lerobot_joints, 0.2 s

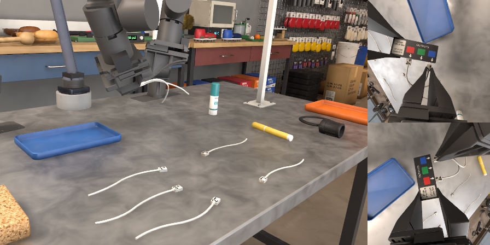R joints 19 12 95 65 63 52, 336 -94 135, -3 46 -88, 54 75 37, 39. L joints 43 10 95 58 82 91, 300 -13 133, 12 -31 -95, -72 63 -29, 10. Camera 876 -595 288, -58 76 -30, 78 62 6
{"right_j1.pos": 18.5, "right_j2.pos": 12.0, "right_j3.pos": 95.4, "right_j4.pos": 65.2, "right_j5.pos": 63.1, "right_j6.pos": 52.5, "right_grip.pos": 52, "left_j1.pos": 42.5, "left_j2.pos": 10.0, "left_j3.pos": 95.3, "left_j4.pos": 57.5, "left_j5.pos": 81.6, "left_j6.pos": 91.0, "left_grip.pos": 13}

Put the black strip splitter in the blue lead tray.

{"right_j1.pos": 18.1, "right_j2.pos": 11.3, "right_j3.pos": 96.3, "right_j4.pos": 64.8, "right_j5.pos": 63.2, "right_j6.pos": 52.2, "right_grip.pos": 39, "left_j1.pos": 42.9, "left_j2.pos": 9.6, "left_j3.pos": 96.2, "left_j4.pos": 56.2, "left_j5.pos": 81.6, "left_j6.pos": 91.7, "left_grip.pos": 0}
